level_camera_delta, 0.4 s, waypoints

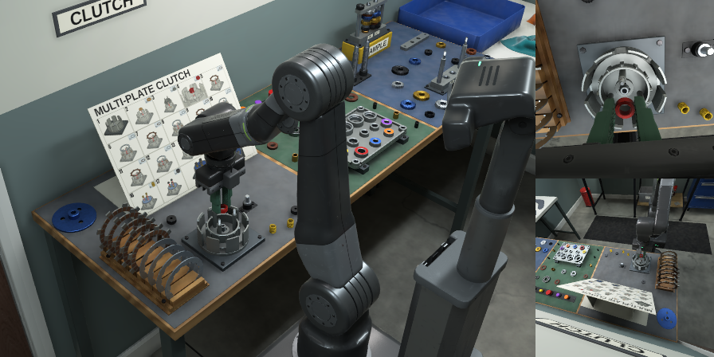R -84 968 1128, 0 100 1, 68 0 73, 22. Base. Camera 1945, 1 62 79, 100 -2 0

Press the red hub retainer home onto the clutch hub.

R501534499500500500478 B500500500
